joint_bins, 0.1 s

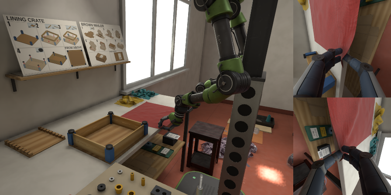R joints -9 -33 98 -2 -55 9, 323 -201 11, 77 1 -64, 64 1 77, 0, tips 0 -7 146, 12 7 147, -12 7 147. L joints -29 -32 98 -6 -57 33, 319 160 12, 77 1 -64, -64 -1 -77, 0, tips 0 7 146, 12 -7 147, -12 -7 148. Torso joints 759. Base. Camera -163 1131 553, 50 -81 -31, -85 -53 2

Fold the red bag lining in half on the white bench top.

129 123 139 128 122 127 0 128 128 128 128 128 128 128 128 128 126 124 139 128 121 129 0 128 128 128 128 128 128 128 128 128 128 128 128 128
